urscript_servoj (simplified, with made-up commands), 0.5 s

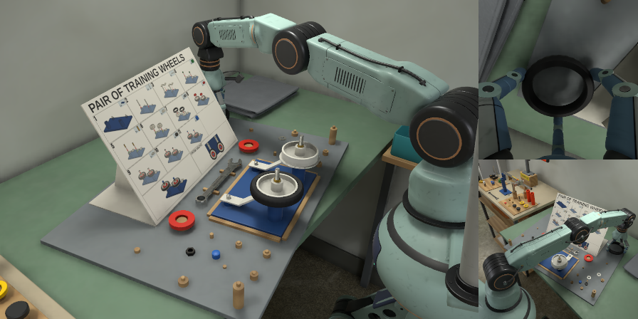R joints 24 67 27 4 77 -112, 624 -292 47, 1 0 -100, 5 100 0, 107, tips 0 -62 147, 53 31 147, -53 30 147. Torso joints 240. Base. Camera 35 789 644, 35 -77 -53, -91 -42 0
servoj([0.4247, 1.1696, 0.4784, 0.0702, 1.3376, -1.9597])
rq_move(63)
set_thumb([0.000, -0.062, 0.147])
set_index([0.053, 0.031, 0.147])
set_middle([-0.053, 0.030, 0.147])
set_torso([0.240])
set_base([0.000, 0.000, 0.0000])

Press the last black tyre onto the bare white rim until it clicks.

servoj([0.4883, 0.7524, 1.2218, 0.0916, 1.0173, -2.0542])
rq_move(90)
set_thumb([0.000, -0.045, 0.147])
set_index([0.029, 0.017, 0.146])
set_middle([-0.030, 0.017, 0.146])
